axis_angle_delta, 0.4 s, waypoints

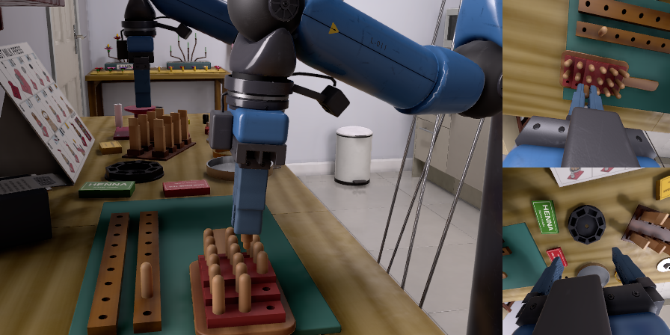R 582 -261 166, 0 0 -100, 0 -100 0, 94. L 473 325 111, 9 0 -100, -3 -100 0, 11. Base. Camera 569 869 316, -18 -95 -26, -98 18 0

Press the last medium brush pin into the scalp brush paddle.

right position: 0.0 0.0 0.0
left position: -1.8 1.9 -0.3; gripper: 0.0
base: 0.0 0.0 0.0
